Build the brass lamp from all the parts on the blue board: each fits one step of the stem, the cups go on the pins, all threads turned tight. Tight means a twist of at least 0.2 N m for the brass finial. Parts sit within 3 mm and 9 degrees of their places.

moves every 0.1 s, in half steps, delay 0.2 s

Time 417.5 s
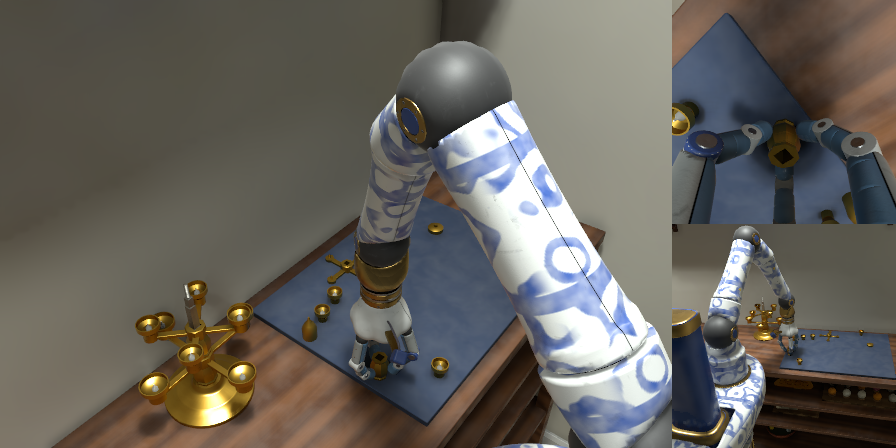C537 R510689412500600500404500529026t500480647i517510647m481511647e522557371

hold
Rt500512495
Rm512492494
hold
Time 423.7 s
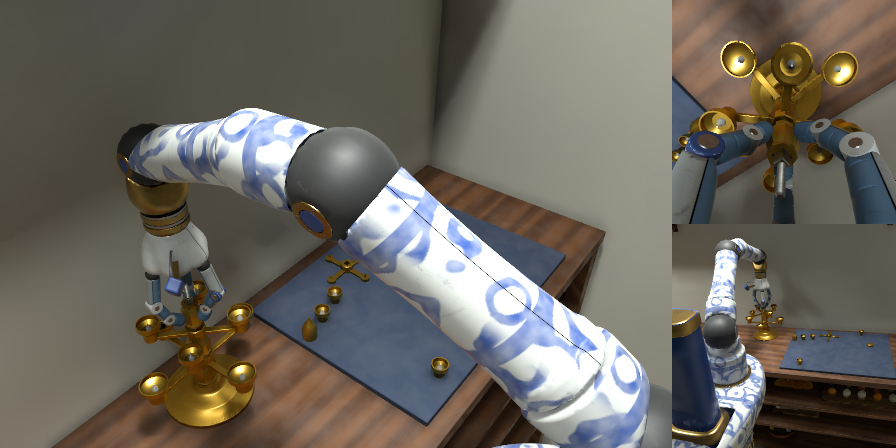C537 R442654408503600495404504528023t500481647i516509646m482510645e499569359

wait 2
R500502500t500514493i486489492m512491493
Rt500505498i495496498m504497498
Rt500499500i501500500m499500500
Rt500499500i501501500m499501500
Rt500498500i502501500m499501500
Rt500498500i502501500m498501500
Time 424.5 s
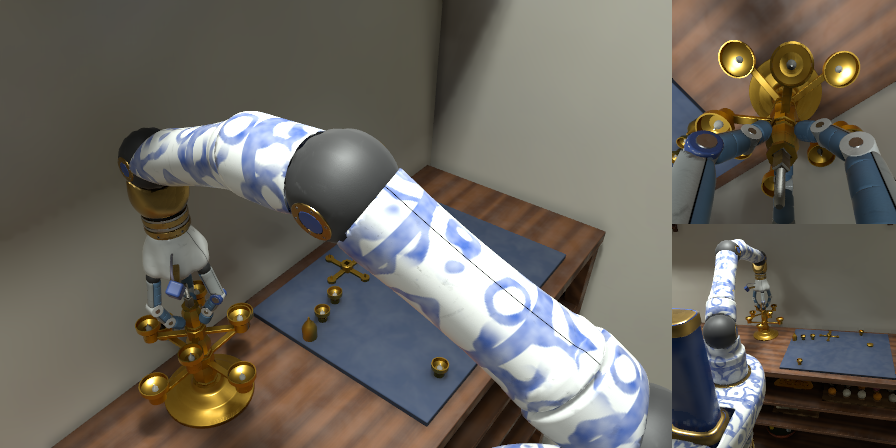C537 R442655408503600496404504528026t500479647i518510647m481511646e498570359

Rt500494500i506503500m495503500
Rm494503501
Rm496502501
Rm500500501
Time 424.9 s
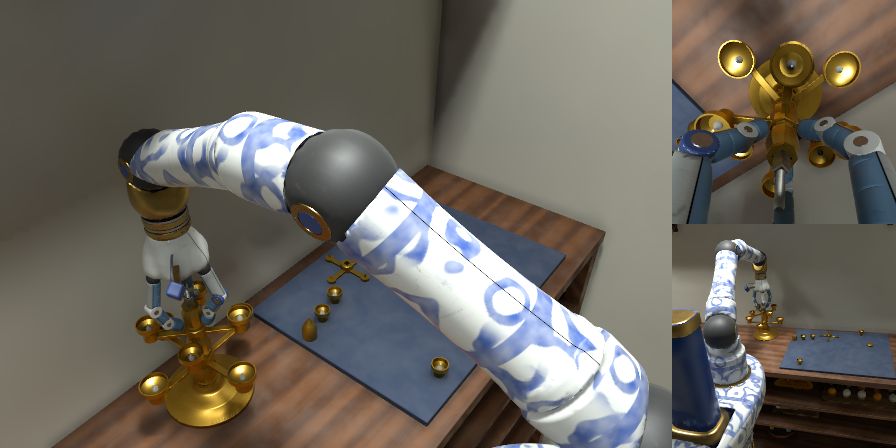C537 R442656408503600495404504528034t500474647i521512647m478513646e498570359

Rm501500500
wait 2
R500476500
R502450501
R503420502
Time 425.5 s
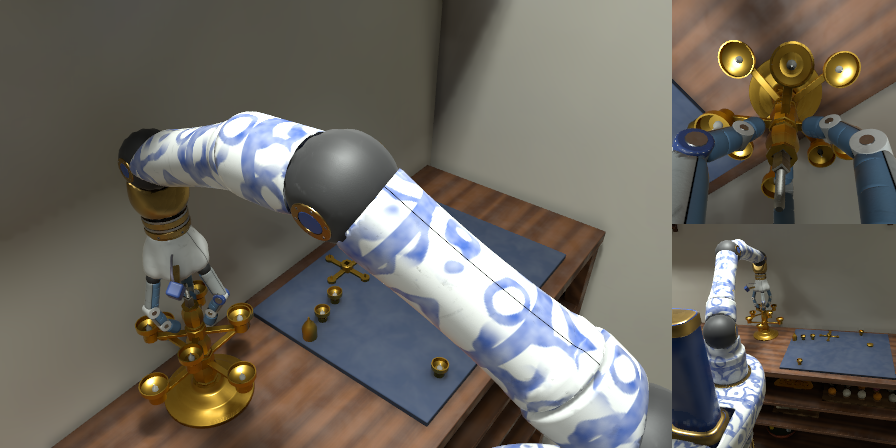C537 R442656408503600496404504528039t500472647i524513647m476514647e498570359

R507404507
R518416523500498500500
R530444538498496499500
R542492554500492500500
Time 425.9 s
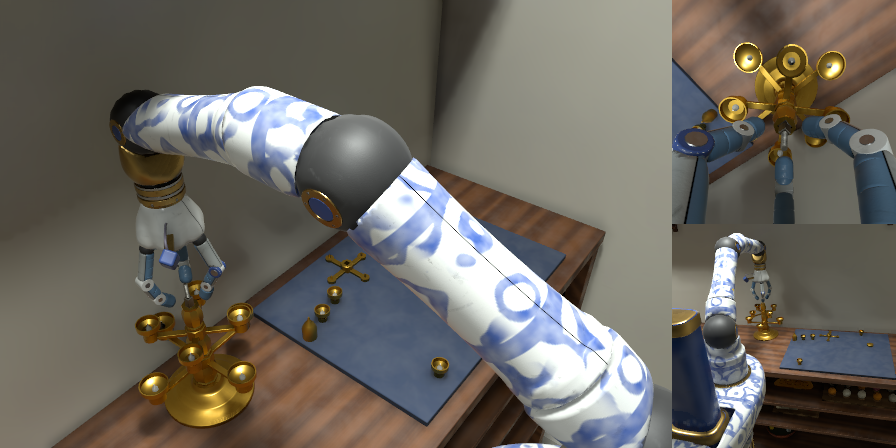C537 R442641408503600496404504528039t500472647i524513647m476514647e501566358

R550532567502488501500
R557558575502484501500
R561572580502480501500
R563578581503478502500
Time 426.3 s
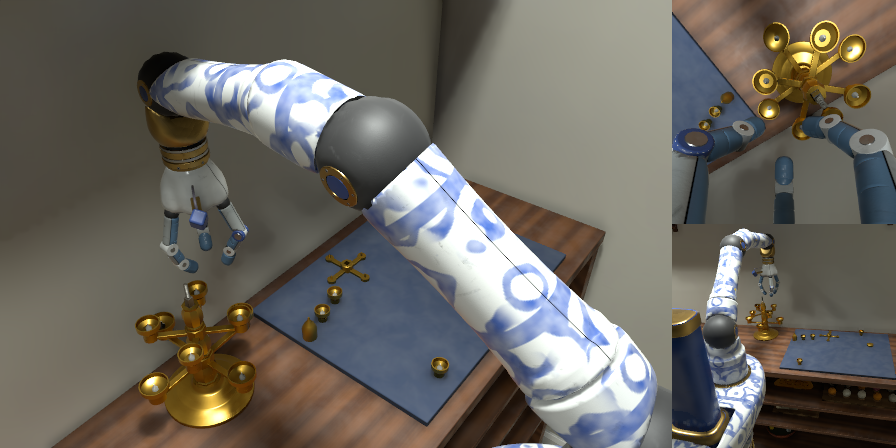C537 R451637419503600496403503522039t500472647i524513647m476514647e505565364

R563578581503476502500e512526545
R562578578503476502500e513532548
R559578576503478502500e516538550
R552580569503482502500e515542548
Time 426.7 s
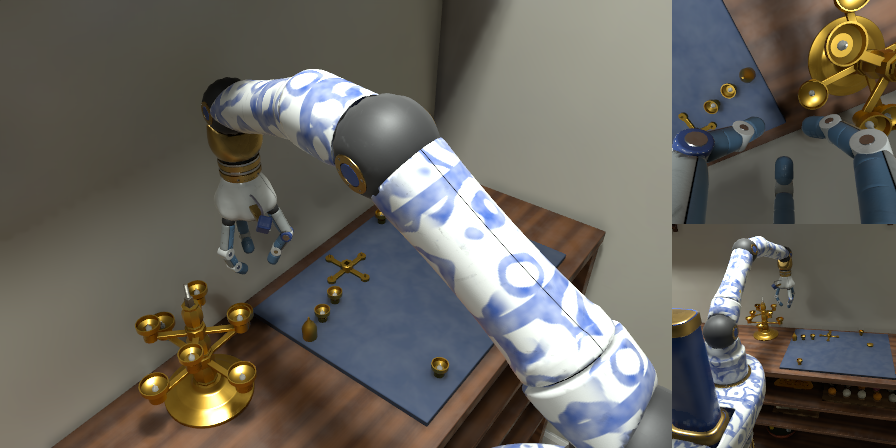C537 R464653436502600497400502507039t500472647i524513647m476514647e508570374

R541578556503486502500
R525564535503492502500
R512546514
R503524502
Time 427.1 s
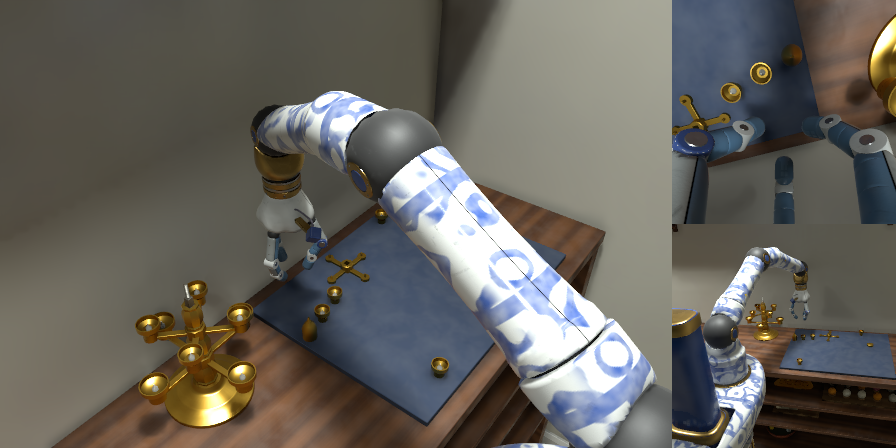C537 R475670450500600499400500493039t500472647i524513647m476514647e511579384

R500508500
hold
hold
hold
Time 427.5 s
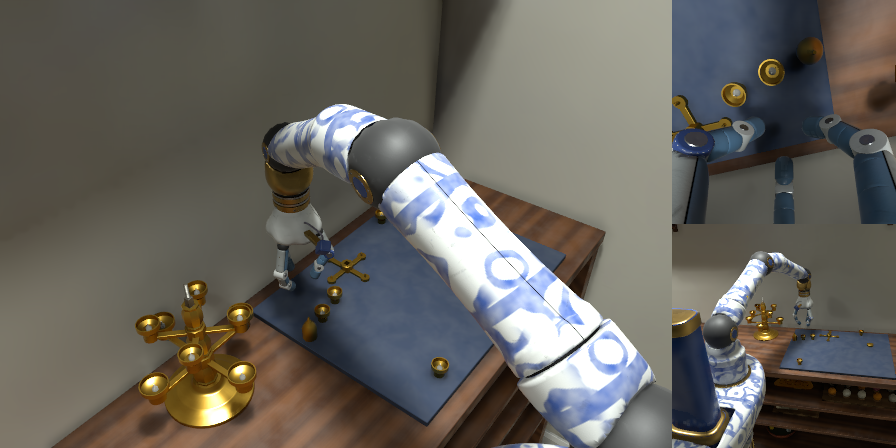C537 R476676452500600499400500492039t500472647i524513647m476514647e512582387

hold
hold
R498498499
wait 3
B500497500
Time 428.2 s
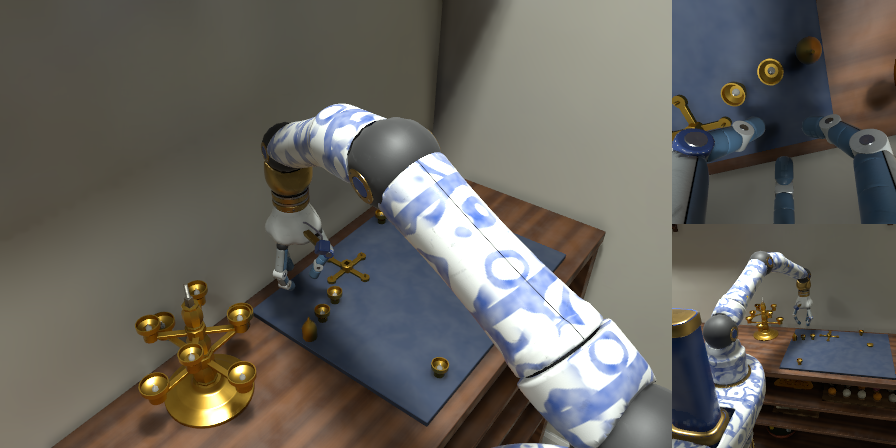C537 R476676452500600500400500492039t500472647i524513647m476514647e511582386

B499488500
B499476500
B498465499
B497457499
R502500501 B497454499
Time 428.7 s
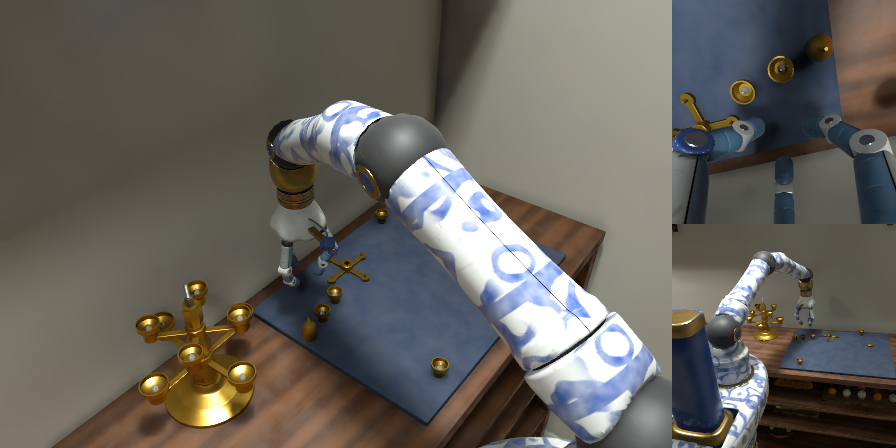C537 R479676456500600500400500492039t500472647i524513647m476514647e515582390

B498454499
B498459499
B498468500
B499481500
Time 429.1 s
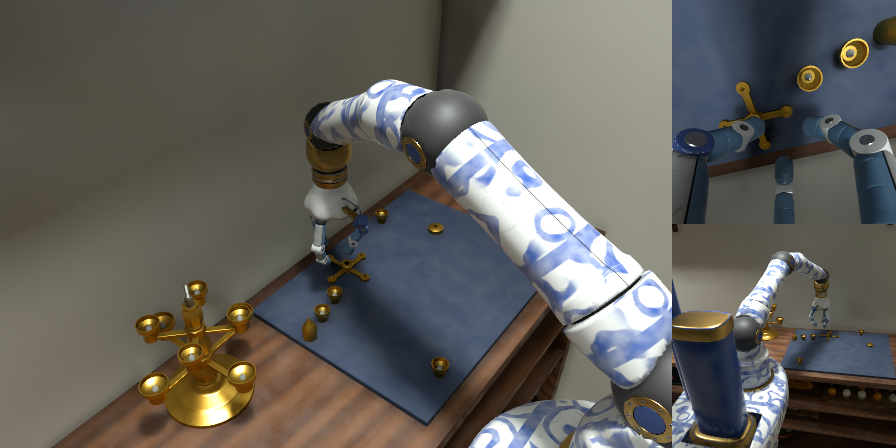C537 R493676470500600500400500492039t500472647i524513647m476514647e528582404

hold
hold
hold
hold
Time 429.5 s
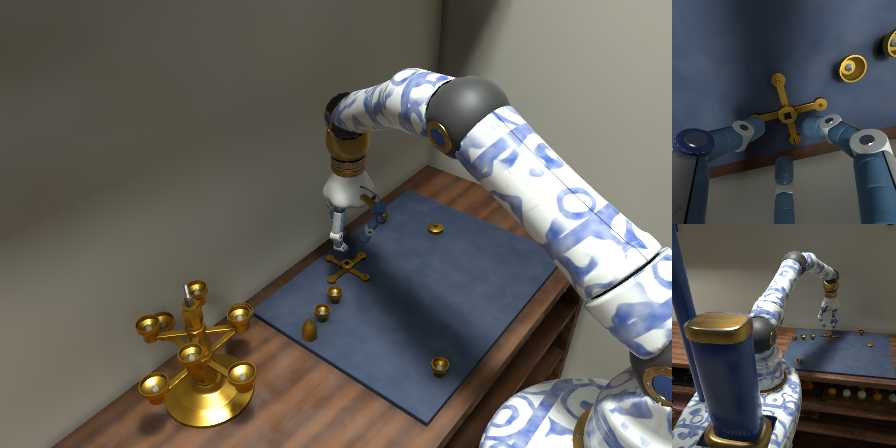C537 R499676477500600500400499492039t500472647i524513647m476514647e534582411

hold
hold
hold
hold
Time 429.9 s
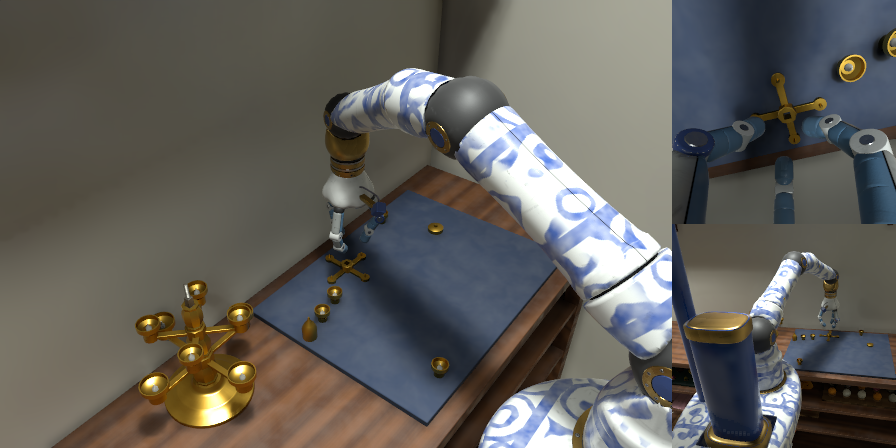C537 R499676477500600500400500492039t500472647i524513647m476514647e534582411

R500522500
R500546500
R500558500500502500500
R500554500
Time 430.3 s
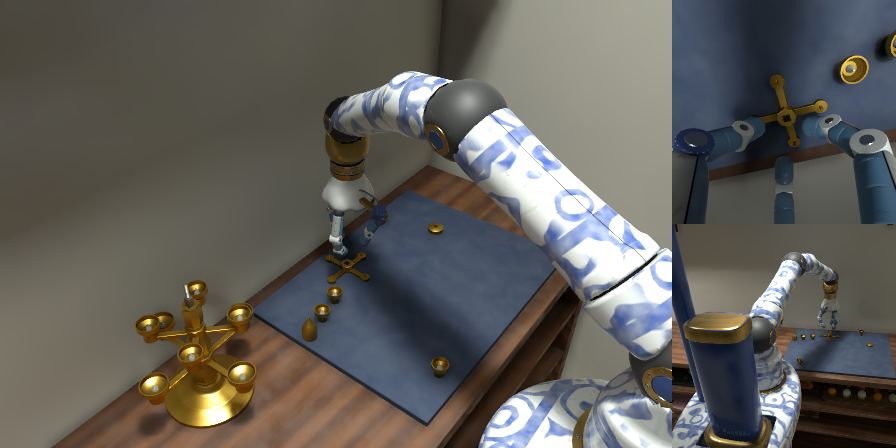C537 R499679477500600500400500492039t500472647i524513647m476514647e534583411

R500544500
R500534500
R500518500
hold
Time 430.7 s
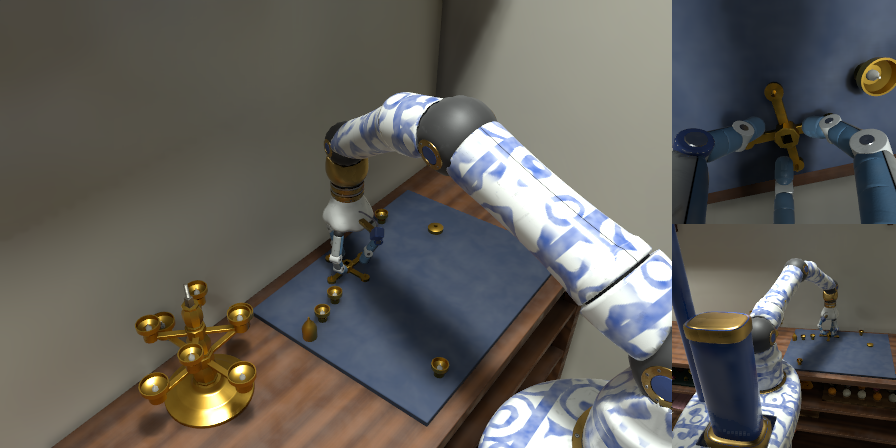C537 R498690477500600499400500493039t500472647i524513647m476514647e532589413

hold
hold
hold
R502502501m499500501
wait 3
Rt500506499i494497499m503497500
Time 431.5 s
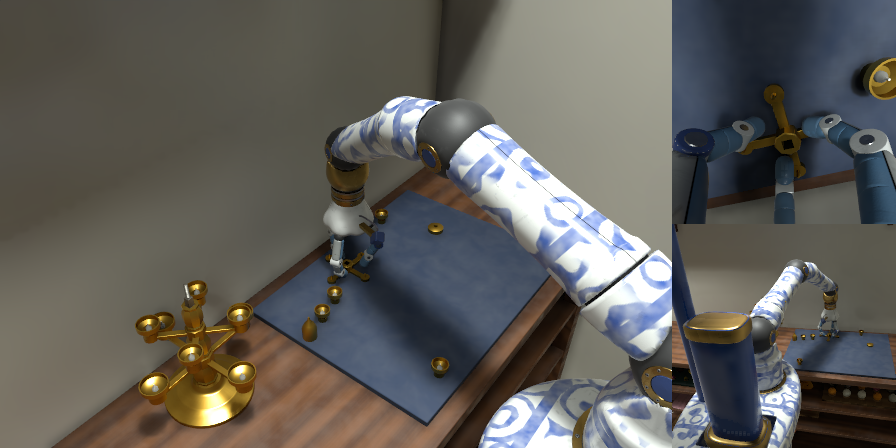C537 R498691477499600500400499493039t500472647i524513647m477514646e532590414

Rm504497500
Rt500506500
Rt500505500i495498500m504497500
Rt500504500i495499500m504497500
Rt500505500i495498500
